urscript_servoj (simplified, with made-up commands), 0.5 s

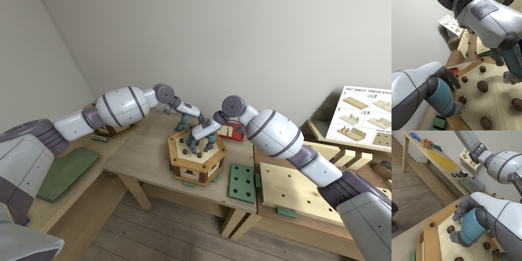R joints 68 27 -58 106 90 -80 -41, 542 78 204, -1 5 -100, -32 95 6, 30, tips 22 33 153, 34 83 154, 9 84 154. L joints 77 52 -67 102 89 -58 -21, 687 147 205, 3 -5 -100, -44 90 -6, 41, tips 22 -28 153, 34 -88 155, 9 -89 155. Torso joints 545. Base. Head 12 41. Camera 141 17 682, 73 15 -66, 21 -98 0
right: servoj([1.1898, 0.4759, -1.0076, 1.8532, 1.5724, -1.3988, -0.7086])
right: rq_move(190)
right: set_thumb([0.022, 0.033, 0.153])
right: set_index([0.034, 0.083, 0.154])
right: set_middle([0.009, 0.084, 0.154])
left: servoj([1.3420, 0.9036, -1.1645, 1.7821, 1.5493, -1.0047, -0.3596])
left: rq_move(168)
left: set_thumb([0.022, -0.028, 0.153])
left: set_index([0.034, -0.088, 0.155])
left: set_middle([0.009, -0.089, 0.155])
set_torso([0.545])
set_base([0.000, 0.000, 0.0000])
set_head([0.2068, 0.7234])

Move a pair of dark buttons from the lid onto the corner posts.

right: servoj([1.1809, 0.4750, -1.0121, 1.8506, 1.5632, -1.3921, -0.7135])
right: rq_move(193)
right: set_thumb([0.022, 0.034, 0.153])
right: set_index([0.034, 0.082, 0.154])
right: set_middle([0.009, 0.083, 0.154])
left: servoj([1.3342, 0.9029, -1.1706, 1.7817, 1.5338, -1.0002, -0.3573])
left: rq_move(174)
left: set_thumb([0.022, -0.030, 0.153])
left: set_index([0.034, -0.086, 0.155])
left: set_middle([0.009, -0.087, 0.155])
set_base([0.000, 0.000, 0.0001])
